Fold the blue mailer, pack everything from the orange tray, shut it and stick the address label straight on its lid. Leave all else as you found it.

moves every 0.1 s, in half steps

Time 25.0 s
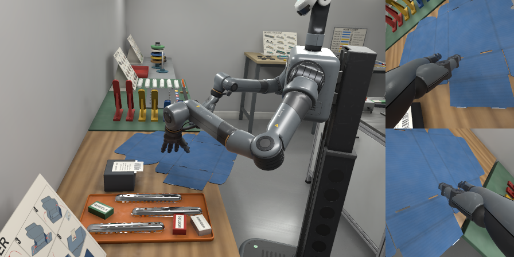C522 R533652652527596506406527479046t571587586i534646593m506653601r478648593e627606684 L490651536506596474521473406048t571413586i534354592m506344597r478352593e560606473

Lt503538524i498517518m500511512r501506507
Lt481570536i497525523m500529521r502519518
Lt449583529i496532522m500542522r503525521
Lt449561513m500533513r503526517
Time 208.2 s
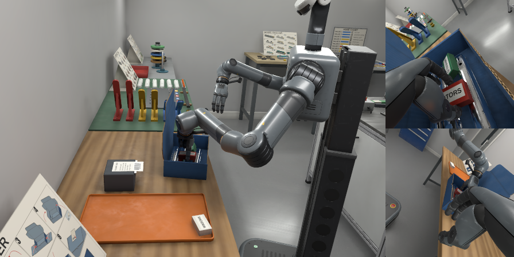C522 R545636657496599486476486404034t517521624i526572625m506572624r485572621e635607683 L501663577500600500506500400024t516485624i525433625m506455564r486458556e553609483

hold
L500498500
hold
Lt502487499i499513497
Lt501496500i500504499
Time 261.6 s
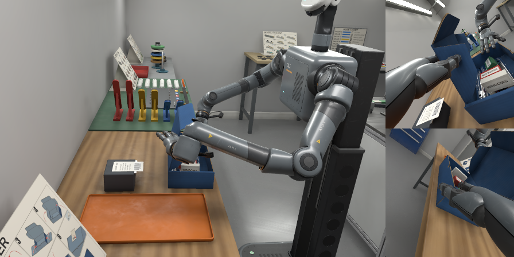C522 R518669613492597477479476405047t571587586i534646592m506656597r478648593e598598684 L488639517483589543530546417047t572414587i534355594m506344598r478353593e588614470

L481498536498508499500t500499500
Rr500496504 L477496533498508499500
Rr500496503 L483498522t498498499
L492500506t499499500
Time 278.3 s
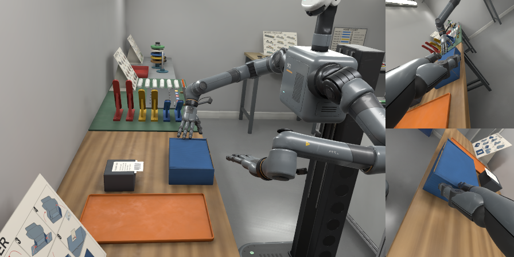C522 R506661630498600501481501402048t572587586i534646593m506657596r478648593e586587686 L551639480488595528534530411047t572413586i534354593m506344598r478353593e650597453

R497512516m500487515
R494512527
R490512541
R487512548m500486515
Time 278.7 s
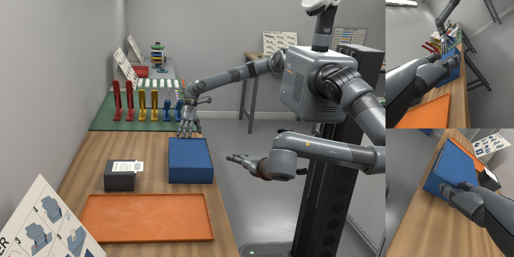C522 R505661632498600501481500402048t572587586i534645593m506658596r478648593e586587686 L551639479488595528534530411047t572413586i534354593m506344598r478353593e650597453

R487512548
R488512545i500499501
R494512534m500486515
Ri500500501
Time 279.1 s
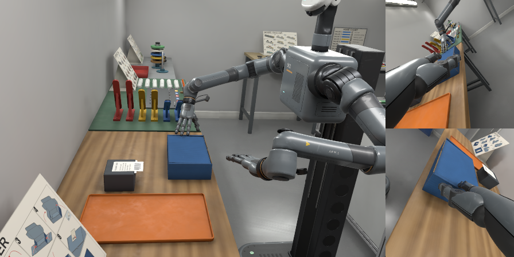C522 R503661639498600501481500402048t572587586i534645593m506657596r478648593e586586686 L551639479488595528534530411047t572413586i534354593m506344598r478353593e650597453

Rm500486515
hold
R499512510m500486516
R499506510e494486500 L498494501
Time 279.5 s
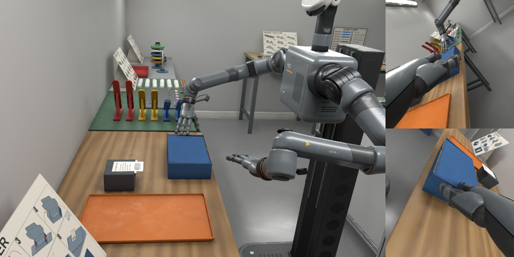C522 R503661640498600501480500402048t572587586i534646593m506657596r478648593e586586686 L551639479488595528534530411047t572413586i534354593m506344598r478353593e650597453

R500492508e494472500 L498478501e501478498
R500474508i500500499e496460501 L498462501e501464498
R500458508e498452501 L499452502e501458498
R501452504m500493506e498450501 L501450502e500456500
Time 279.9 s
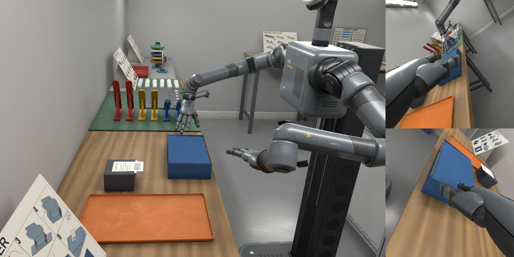C522 R503655641499600503480503402041t572587586i533644595m506645611r478648593e586579686 L551632480488595528534530411047t572413586i534354593m506344598r478353593e650590452

R500452500m500507492e498452499 L502454501e500456500
R500458500m500512487e498456499 L500460500e500458500
R500470500m500511488e499466498 L500472500e498462501
Rm500506493e499482498 Le498478501
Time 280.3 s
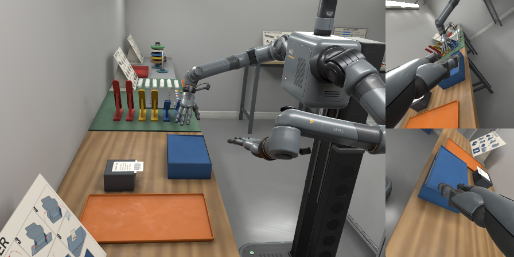C522 R503647641500600504479504402045t572587586i533643596m506653602r478648593e586569686 L551623480488595528534530411047t572413586i534354593m506344598r478353593e650581452

R498500499 L500498500
R498500499
hold
L500500500
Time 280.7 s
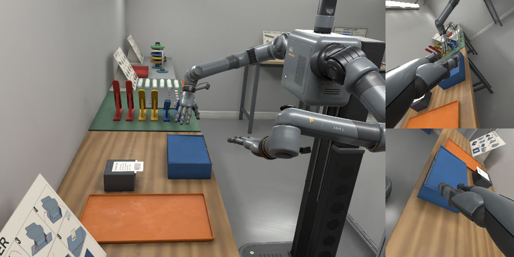C522 R503646641500600504479504402047t572587586i533643596m506657597r478648593e585569686 L551623480488595528534530411047t572413586i534354593m506344598r478353593e650580453

Li500500501
Lt504512507i499506507m500503503r500501501
Lt503537523i498518519m500514514r501507508
Lt481568535i497526523m500526519r502516515
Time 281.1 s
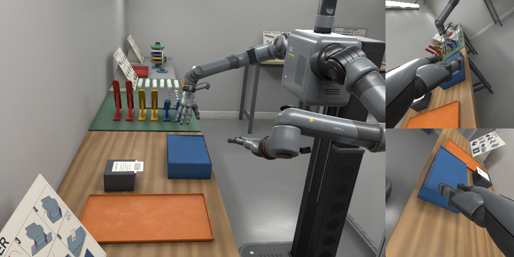C522 R503646641500600504479504402047t572587586i533643596m506657597r478648593e585569686 L551623480488595528534530411050t574419591i533358598m506346600r478354594e650580452

Lt451582529i496532522m500539521r503524519
Lt447562513m500531512r503527518
Lt466536499m500520506r502520511
Lm500509502r502515507
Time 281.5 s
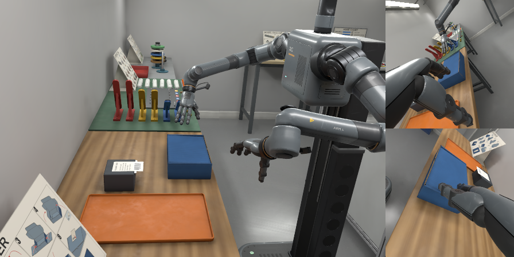C522 R503646641500600504479504402047t572587586i533643596m506657597r478648593e585569686 L551623480488595528534530411096t524507624i529392623m506389623r481385618e650580452

Lt493506498m500504501r501508503
Li500501500
hold
Lt499497501i500502501m500501500r500501500
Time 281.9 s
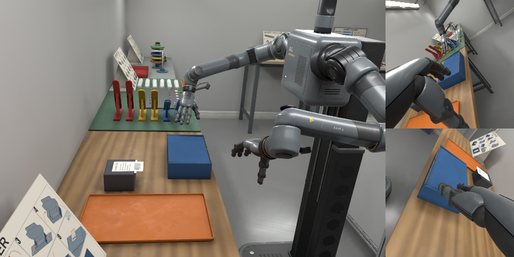C522 R503646641500600504479504402047t572587586i533643596m506657597r478648593e585569686 L551623480488595528534530411096t518513622i529395623m506393624r482393621e650580452

L479502514506492500500t499487502i499509501m500507500r501506500
L446506534515480500500t499482501i499515501m500512500r501512500
L423510548518474501500i499513500m500512500r501511500
R500502500 L417512552518472501500t500489500i499511500m500512500r501511500
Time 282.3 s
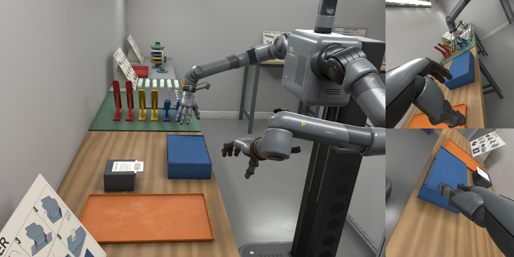C522 R503646641500600504479504402047t572587586i533643596m506657597r478648593e585569686 L544624484485593533542536417077t517498624i528407625m506402624r483402621e645585453

L417510552520470502500t500489500i499512500m500512500r501511500
L419510553520468504500t500485500i499512500m500512500r501511500
L421510553520468504500i499512500m500512500r501511500
L419510553520470502500t500497500i500505500m500512500r501512500
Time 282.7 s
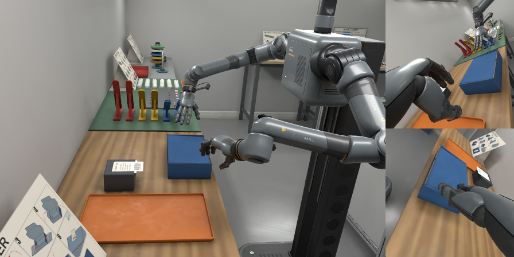C522 R503646641500600504479504402047t572587586i533643596m506657597r478648593e585569686 L523627497475587543560549437044t517482623i526423625m506419624r484418621e636594458

L417510552520470502500t500499500i500504500m500505500r500505500
L419510555520470504500t500503500i500501500m500499500r500505500
L419510555520468504500t501493499i500506499m500501499
L419510553520468502500t500499500i500501500m500503500
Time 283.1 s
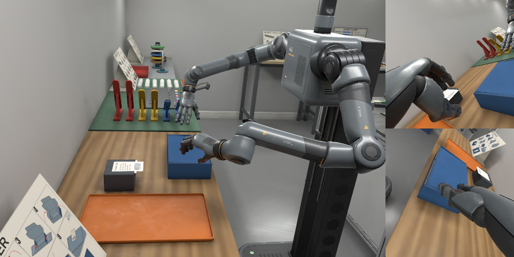C522 R503646641500600504479504402047t572587586i533643596m506657597r478648593e585569686 L507629507465580548570557456040t517482623i526427625m506424624r485425621e627602465

L419510553520468502500t500495500i500503500m500502500
L419510553518468503500t501487498i499507499m500504500
L419510555518468503500t500501500i500498500m500501500
L419510555520468504500
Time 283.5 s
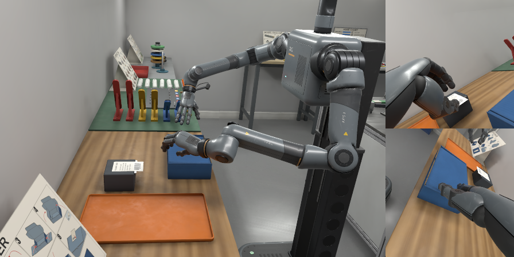C522 R503646641500600505479504402047t572587586i533643596m506657597r478648593e585569686 L487631520452572550577563485025t517472622i525432624m506428624r485426621e617612480

L421510553520470502500
L427510549518472501500e452522617
L447508536512480502500e466508586
L478504516504490501500e487502544
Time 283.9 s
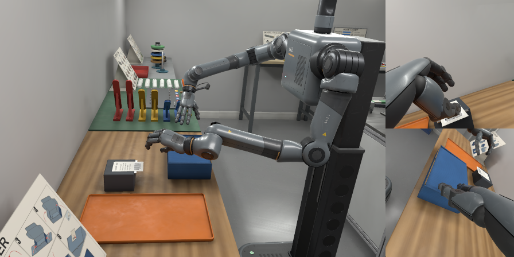C522 R503646641500600504479504402047t572587586i533643596m506657597r478648593e585569686 L472633530442564549576564507036t517479623i526427624m506427624r485426621e607617502

Le499502516
hold
hold
hold
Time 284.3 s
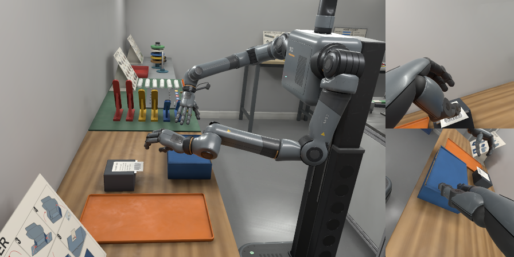C522 R503646641500600504479504402047t572587586i533643596m506657597r478648593e585569686 L472633530441564549576564508036t517479623i526427624m506427624r485426621e607617504

L492536506500500508500
L485572508499500516500
L484592505498500520500
L480592496499500518500e414448411
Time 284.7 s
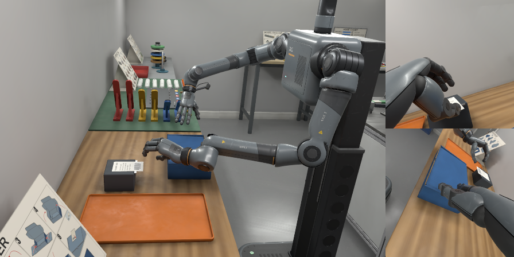C522 R503646641500600504479504402047t572587586i533643596m506657597r478648593e585569686 L469642532436559548571570508036t517480623i526427624m506427624r485426621e600613490

L467574486498500514500
L452544492498500512500
L451520497500500508500
L463508499499500504500
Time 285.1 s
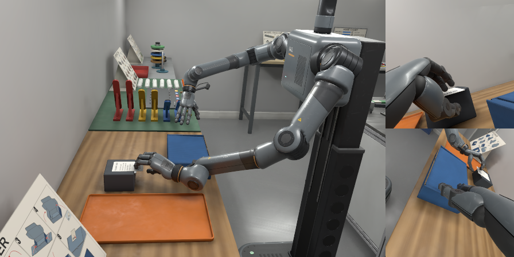C522 R503646641500600504479504402047t572587586i533643596m506657597r478648593e585569686 L460655530429552548562578507036t517480623i526427624m506427624r485426621e581604490

L480502498
hold
hold
Lr500501499
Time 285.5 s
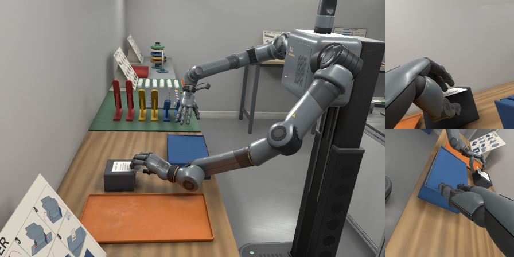C522 R503646641500600504479504402047t572587586i533643596m506657597r478648593e585569686 L457655529429552547561579507036t517480623i526427624m506427624r485426621e578603492

hold
hold
hold
L502500499
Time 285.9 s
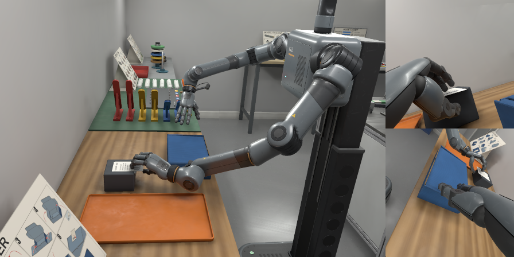C522 R503646641500600504479504402047t572587586i533643596m506657597r478648593e585569686 L457655529429552547562579507036t517480623i526427624m506427624r485426621e578603492

Lr500501500
hold
hold
Lt500496500i500504500m500504500r500499500
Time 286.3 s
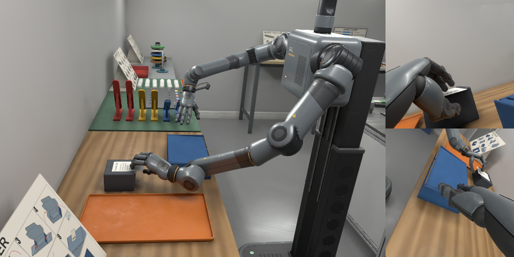C522 R503646641500600504479504402047t572587586i533643596m506657597r478648593e585569686 L457655529429552547562579507036t517480623i526427624m506428624r485426621e578603492

hold
Lt500496500i500504500m500504500
Lt500497500i500504500m500504500
L500500500t500497500i500504500m500499500
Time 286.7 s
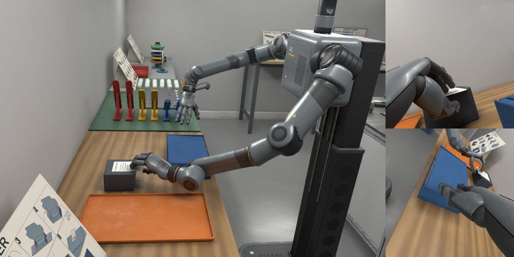C522 R503646641500600504479504402047t572587586i533643596m506657597r478648593e585569686 L457655529429552547562579507027t517475623i525432624m506431624r485426621e578603492

Lt500497500i500504500m500499500
Lt500497500i500504500
Lt500497500i500504500
Lt500497500i500504500
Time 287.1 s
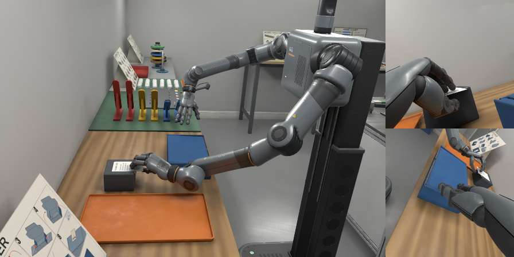C522 R503646641500600504479504402047t572587586i533643596m506657597r478648593e585569686 L457655529429552547562579507020t517471623i525438625m506431624r485425621e578603492

Lt500497500i500504500
Lt500497500i500505500
Lt500497500i500505500
Lt500497500i500505500
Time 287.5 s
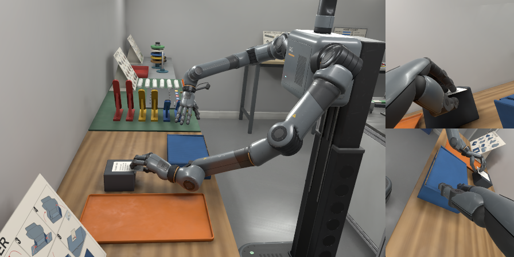C522 R503646641500600504479504402047t572587586i533643596m506657597r478648593e585569686 L457655529429552547562579507015t517467623i524442625m506431624r485425621e578603492

Lt500497500i500499500
Lt500497500
hold
Lt500497500
hold
Lt500497500
Lt500497500
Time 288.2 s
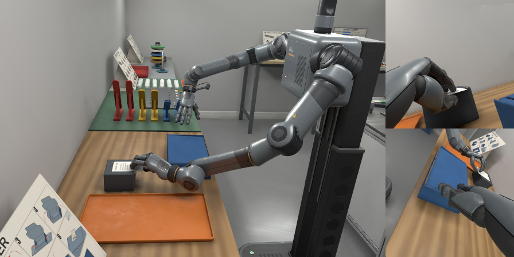C522 R503646641500600504479504402047t572587586i533643596m506657597r478648593e585569686 L457655529429552547562579507010t517463623i525441625m506431624r485425621e578603492

hold
Lt500497500
hold
Lt500501500i500502500
Lt500497499i500504499m500501500
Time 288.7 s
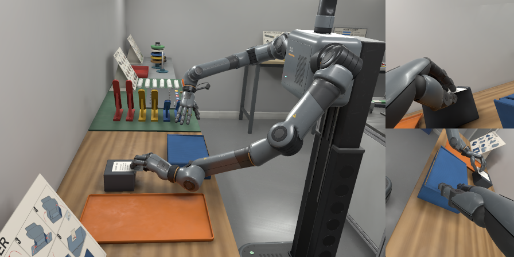C522 R503646641500600504479504402047t572587586i533643596m506657597r478648593e585569686 L457655529429552547562579507008t517460624i525440625m506431624r485425621e578603492

Lt500498499
Lt500497499m500502500e495494496
Li500503499e487486488
L500502500t500497499i500504499e482482482
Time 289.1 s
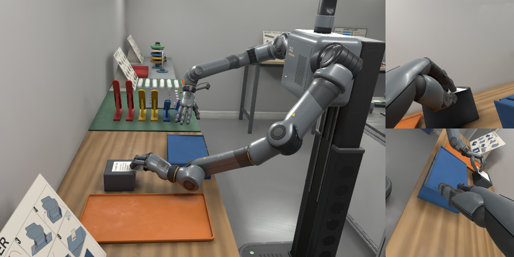C522 R503646641500600504479504402047t572587586i533643596m506657597r478648593e585569686 L457655529429552547561579507006t517459623i525442625m506432625r485425621e577602491

Lt500496499e480480483
L502504501t500495498i500505498e479478485
L502500501t501495498m500502499r500501500e482478482
L502482501499500496500t501494498i499506498m500503499e502488467
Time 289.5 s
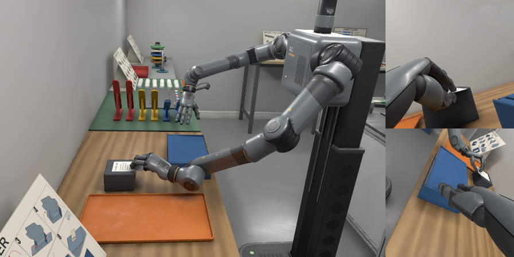C522 R503646641500600504479504402047t572587586i533643596m506657597r478648593e585569686 L457655529428551547561579507004t517457622i525442625m506432625r485426621e573597487

L502456501500502492500i499507498
L504424499501502490500r500501500
L513404498501502490500
L534400500502504492500t501496499e542476423
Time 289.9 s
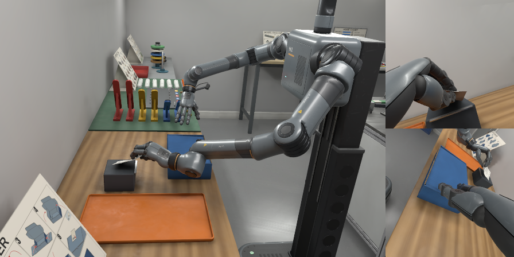C522 R503646641500600504479504402047t572587586i533643596m506657597r478648593e585569686 L458644529431556547566575507000t517456622i524445624m506434624r485427621e580596475

L558414507502506494500r500501500
L582446512504508495500
L598474513505510497500t501495498i500505498
L605488513506512500500m500501499r500501500
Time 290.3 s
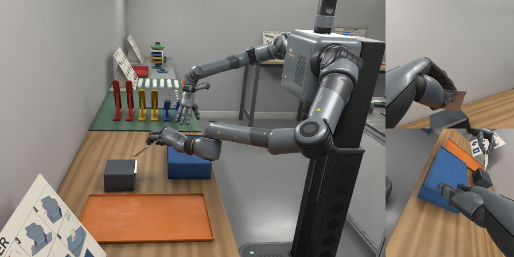C522 R503646641500600504479504402047t572587586i533643596m506657597r478648593e585569686 L475629532437557552570572506000t517455622i524445624m506434624r485428621e590588459

L605490513508512500500
L607494514508510500500m500501500
L602494516506510502500
L589496536508506502500r500501500
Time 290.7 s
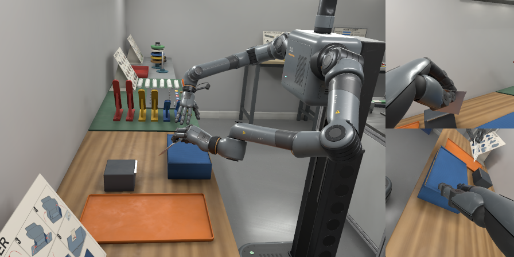C522 R503646641500600504479504402047t572587586i533643596m506657597r478648593e585569686 L498627535441555559570572503000t517455622i524445624m506434624r485428621e605587452

L571502561510500501500
L538508587511490499500
L508512603511482499500t501499500i500503499
L492514608510480501500
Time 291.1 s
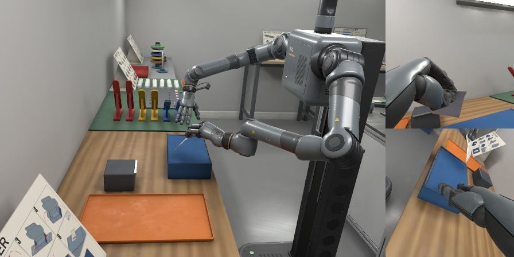C522 R503646641500600504479504402047t572587586i533643596m506657597r478648593e585569686 L507629553437550559569571513000t517456622i524445624m506434624r485429621e606597460

L489514605510480501500t501497499i500504499
L490510593510482501500t501496499
L494508574506486500500t502495498r500501500
L497504539i500505498
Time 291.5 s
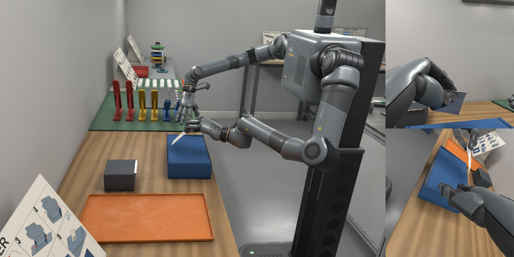C522 R503646641500600504479504402047t572587586i533643596m506657597r478648593e585569686 L505631573429546554566571526000t517456622i524445624m506435624r485429621e602609479

L498502512502498501500t501496499i500504499
Lt501498500i500503499
hold
Lt501500500i500502499m500499500
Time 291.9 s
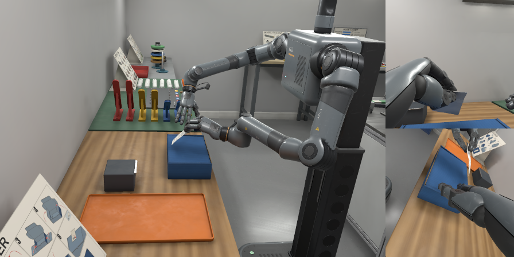C522 R503646641500600504479504402047t572587586i533643596m506657597r478648593e585569686 L505632574429545553565570528000t517456623i524445624m506435624r485430621e602610481

hold
L502510501
L504526499i500501500
L513538500
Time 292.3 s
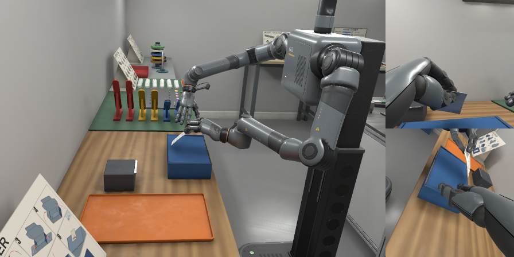C522 R503646641500600504479504402047t572587586i533643596m506657597r478648593e585569686 L505633574429545553565570527001t517457623i524445624m506434624r485430621e603611482

L525542501
L530542503
L527542502
L520536502
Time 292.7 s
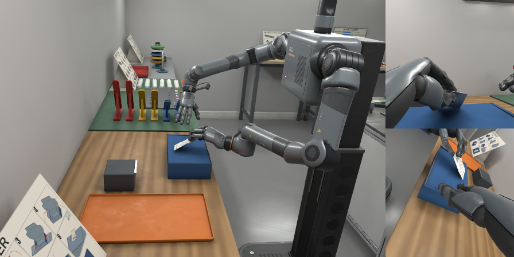C522 R503646641500600504479504402047t572587586i533643596m506657597r478648593e585569686 L511643574429545554565571527001t517457623i524445624m506434624r485430621e606612484

L512526502
L506516500
L504506501
hold
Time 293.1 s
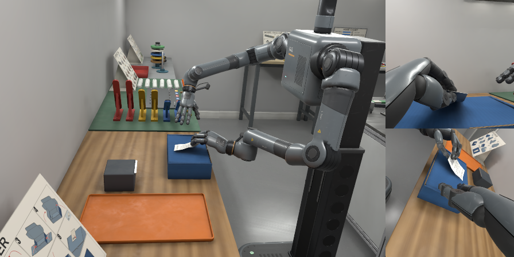C522 R503646641500600504479504402047t572587586i533643596m506657597r478648593e585569686 L512647575429545554565571527001t517457623i524445624m506434624r485430621e607613485

hold
hold
L496498507501496498500
L493498515501492498500
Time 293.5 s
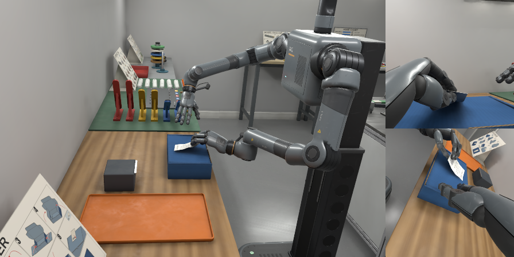C522 R503646641500600504479504402047t572587586i533643596m506657597r478648593e585569686 L512647575429545553565571528001t517457623i524445624m506434624r485430621e607613486

L494500521498492499500e492508527
L494500519498492499500e491506524
L495500511
L499500504500498500500
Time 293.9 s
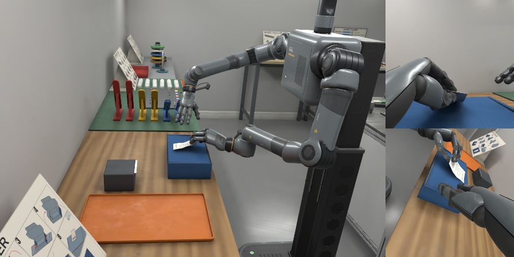C522 R503646641500600504479504402047t572587586i533643596m506657597r478648593e585569686 L511647579426546549564570531001t517457623i524445624m506434624r485430621e606615490

hold
hold
R502502461502500501500
R502506423504500501500
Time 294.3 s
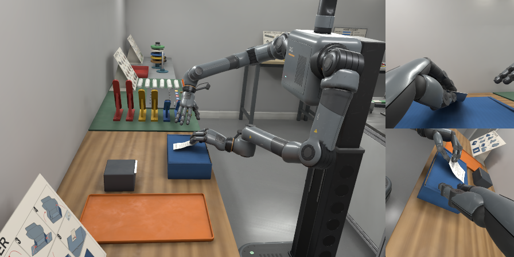C522 R503647638500600505479505402047t572587586i533643596m506657597r478648593e585570685 L511647579426546548564570531001t517457623i524445624m506434624r485430621e606615491

R502506404505498504500
R502506404
R503512407503500503500
R503518415505500504500 Lt500499499
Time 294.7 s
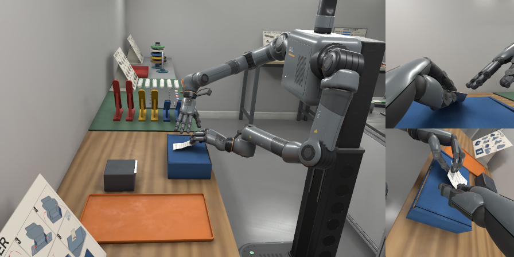C522 R503648621498600508480507402047t572587586i533643596m506657597r478648593e580575681 L511647579426546548564570531001t517457623i524445624m506434624r485430621e606615491

R501534435
R503548457
R501546475 Lt500499500
R502534486i500503495
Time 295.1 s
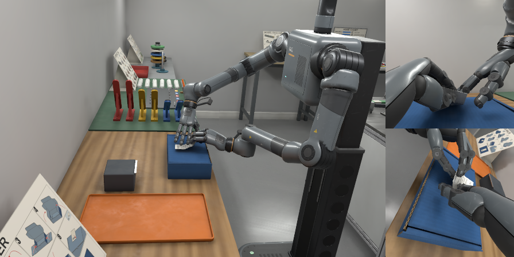C522 R504656608497599510480509403047t572587586i533644596m506657597r478648593e577582675 L511647579426546548564570531002t516458622i524445625m506434624r485430621e606615491

R504520495i500503495 L500498500t501498500
R504512499i500503496 Lt502495499i500502499
R502508501 Lt503494498m500501500
Ri500501498 Lt503493498i500503499
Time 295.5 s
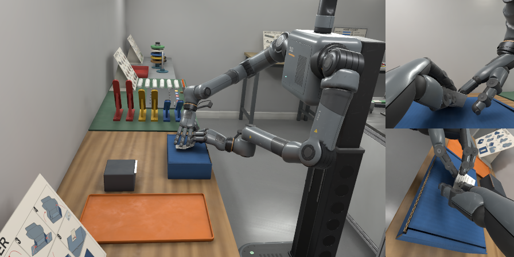C522 R504659607496600508479507402049t572587586i534648590m506658595r478648593e577584675 L511647579426546548564570531003t516459623i524444625m506434624r485430621e606615491

Ri500499501m500498502 Lt502495499
Ri500498502 Lt500499500i500501500
Ri500498503m500497503 Lt499501500i500500499m500499500r500499500
Ri500498503 Lt500502500i500499500m500497500r500498500
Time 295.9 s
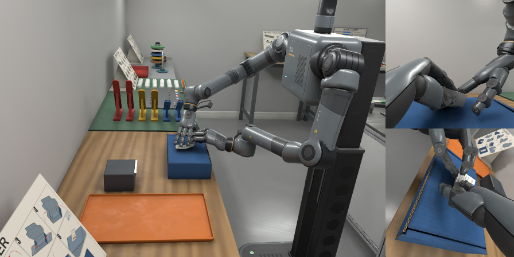C522 R504659607496600508479507402049t572587586i534648590m506658595r478648593e577584675 L511647579426546549564570531003t515459623i524443625m506435624r485430621e606615491

Ri500497503m500497504 Lt500503500i500498500m500496500r500497500
Ri500497503 Lt501503500i500497500m500496500r500497500
Ri500497503m500497505 Lt501508500i501493500m500494500r500495500
Ri500498504 Lt502514499i501491500m500493500r499493500
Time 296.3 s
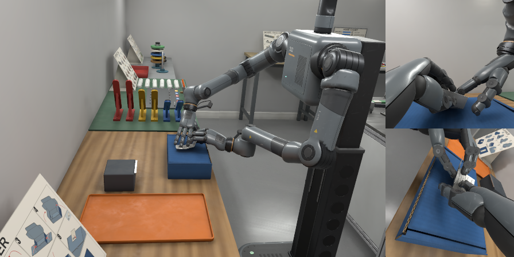C522 R504659607496600508480507402048t572587586i534646591m506657596r478648593e577584675 L511647579426546548564570531014t515465624i525440624m506429624r485426621e606615491

Lt502514499m500496500r500496500
Lt502512499m500500501r500499500
Ri500498503m500496505 L502500501t503507500i500498500m500503501r500503500
L516498501m500504500r500504500
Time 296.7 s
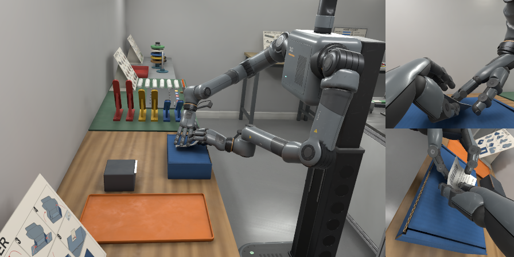C522 R504659607496600508480507402048t572587586i534646593m506657596r478648593e577584675 L511647579426546548564570531033t515479623i525433625m506426624r485422621e606615491

L535496500t503501501m500504500r500504500
L556496500t503499501m500504500r500504500
Ri500500499 L566498497t500495501r500504500
Ri500501498m500496505 L544498499t499495500r500505500
